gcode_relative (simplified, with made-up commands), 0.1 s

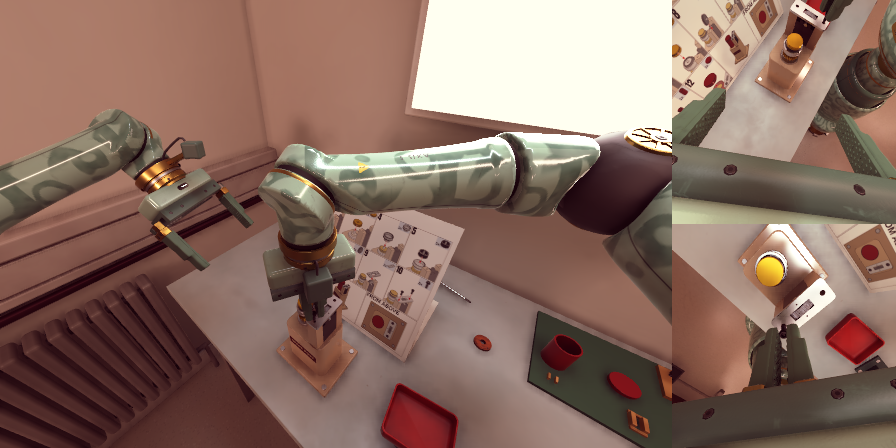R 404 45 210, 0 1 -100, 38 -92 0, 8. L 505 209 261, -19 -62 -76, -96 29 0, 110. Base. Camera 172 3 543, 81 3 -59, 3 -100 0

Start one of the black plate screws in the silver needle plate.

T1 G91 G1 X-0.5 Y0.0 Z-0.9 A0.0 B0.0 C0.0 S0.0
